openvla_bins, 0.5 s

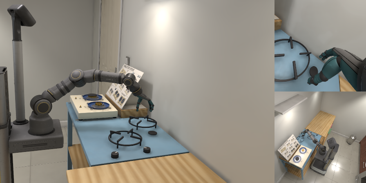R 42 112 1516, -7 97 24, 97 1 22, 70, tips 13 -2 104, 18 81 106, 3 81 105. Base. Camera 605, 7 -97 -24

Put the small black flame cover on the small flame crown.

128 128 127 128 128 128 224 128 128 128 128 128 128 128 128 128 128 77 128
